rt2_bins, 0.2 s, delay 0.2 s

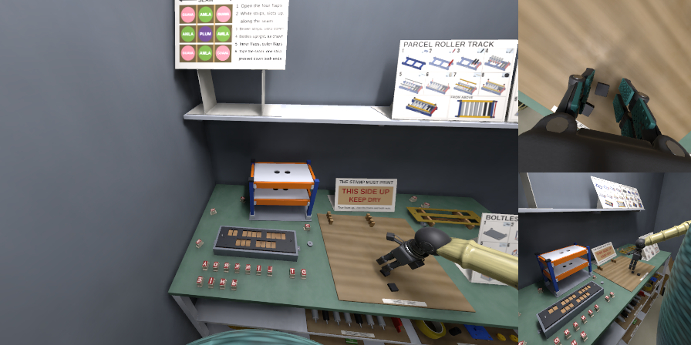R 559 -496 76, 19 9 -98, 43 -90 0, 44. Base. Camera 136 8 806, 81 8 -58, 10 -100 0

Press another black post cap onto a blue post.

0 128 127 128 128 128 128 155 128 128 128
